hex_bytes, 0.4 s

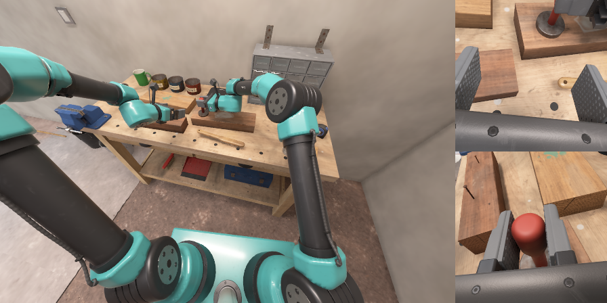R -143 478 707, -90 19 39, 40 1 92, 27. L -252 445 588, 42 47 78, 89 -2 -46, 94. Camera 1494, 0 79 61, 100 0 0

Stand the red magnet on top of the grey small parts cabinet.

A367FB78A7E57FF80AFFF80080080080080080000E
